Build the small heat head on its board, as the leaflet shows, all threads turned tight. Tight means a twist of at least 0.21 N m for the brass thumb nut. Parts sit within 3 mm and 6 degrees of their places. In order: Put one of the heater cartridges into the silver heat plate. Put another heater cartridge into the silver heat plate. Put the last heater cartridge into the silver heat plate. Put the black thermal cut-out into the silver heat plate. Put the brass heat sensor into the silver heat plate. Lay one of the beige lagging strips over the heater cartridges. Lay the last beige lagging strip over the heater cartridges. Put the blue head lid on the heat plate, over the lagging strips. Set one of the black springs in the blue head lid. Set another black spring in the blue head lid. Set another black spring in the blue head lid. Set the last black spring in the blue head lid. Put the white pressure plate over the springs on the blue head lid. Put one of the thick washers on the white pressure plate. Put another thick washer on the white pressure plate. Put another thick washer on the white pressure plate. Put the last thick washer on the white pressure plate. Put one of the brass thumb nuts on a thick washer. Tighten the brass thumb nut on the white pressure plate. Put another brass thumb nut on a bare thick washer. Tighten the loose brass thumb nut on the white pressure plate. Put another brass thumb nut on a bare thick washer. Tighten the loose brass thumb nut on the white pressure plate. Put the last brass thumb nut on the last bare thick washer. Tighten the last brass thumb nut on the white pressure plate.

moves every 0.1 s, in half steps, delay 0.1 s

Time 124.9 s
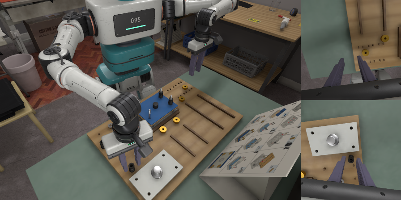C543 R486641322500600500411500454034e430575371 L558630439500600500426500433042e601565501

hold
hold
R500500500
R500500500500500500481
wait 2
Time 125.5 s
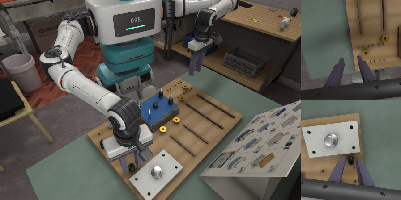C543 R486644322500600500411500454034e430577371 L558630439500600500426500433042e601565501

hold
hold
hold
R500492500
R500478500
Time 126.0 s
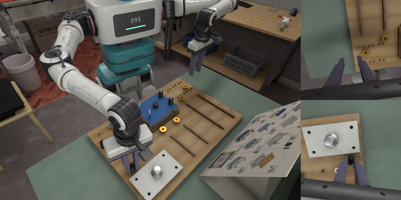C543 R486644322500600500411500454019e430577371 L558630439500600500426500433042e601565501

R501460512
R502444532
R504440553
R505446573e464468500
